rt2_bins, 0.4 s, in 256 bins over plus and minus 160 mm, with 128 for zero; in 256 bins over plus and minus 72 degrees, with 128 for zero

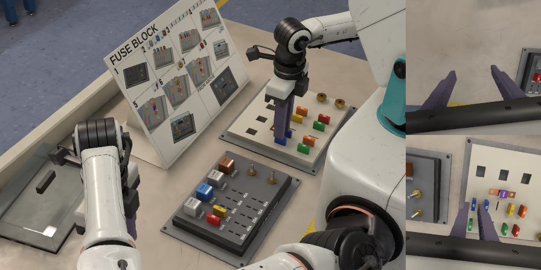R 399 -214 45, 0 0 -100, 13 -99 0, 20. L 391 334 145, 0 -1 -100, 32 -95 0, 80. Base. Camera -100 726 953, 46 -59 -66, -79 -62 0

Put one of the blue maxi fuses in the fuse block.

0 128 128 120 128 128 128 216 128 128 128 128 128 128 95 128 128 128
